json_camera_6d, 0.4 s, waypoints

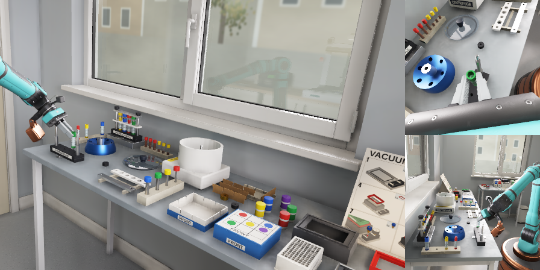R -562 -4 1410, 64 75 19, -1 26 -97, 17. Camera 533, 10 -96 -26
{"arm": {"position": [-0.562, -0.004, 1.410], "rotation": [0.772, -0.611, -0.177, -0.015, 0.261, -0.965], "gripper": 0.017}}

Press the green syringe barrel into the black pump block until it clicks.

{"arm": {"position": [-0.563, 0.005, 1.413], "rotation": [0.772, -0.611, -0.176, -0.015, 0.260, -0.965], "gripper": 0.000}}
